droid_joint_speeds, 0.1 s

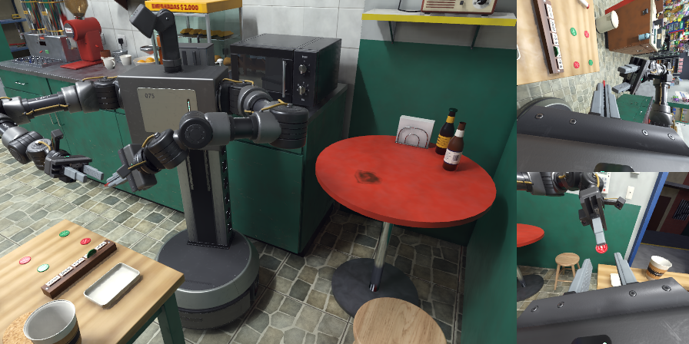R joints 89 54 -104 126 8 -2 -120, 510 -72 1013, 34 94 -8, 88 -29 37, 41. L joints 98 34 -87 103 -38 24 -34, 533 9 1018, -3 -84 -53, -48 -46 75, 1. Torso joints 612. Base. Camera 1211 533 1492, -84 -17 -51, -19 98 -2

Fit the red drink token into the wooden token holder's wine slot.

[0.09, 0.33, 0.02, -0.01, -0.10, 0.34, 0.07, 0.62, 0.19, -0.34, -0.28, -0.05, -0.15, -0.69, 0.00, 1.00, 0.000, 0.000, 0.000, 0.00]
